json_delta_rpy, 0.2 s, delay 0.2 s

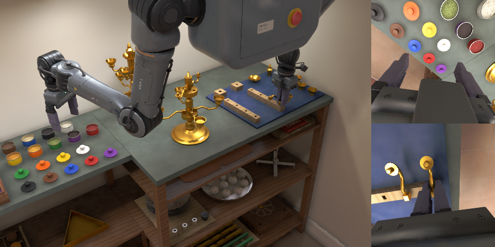R 236 -421 49, 1 2 -100, -100 -4 -1, 11. L 459 400 170, 0 0 -100, 57 -82 0, 94. Base. Camera -722 682 898, 70 -45 -56, -56 -82 -3

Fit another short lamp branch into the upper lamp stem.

{"right": {"position": {"x": 3.2, "y": 13.2, "z": 27.3}, "rotation": {"roll": 0.0, "pitch": 0.0, "yaw": 0.5}, "grip": 0.00}}
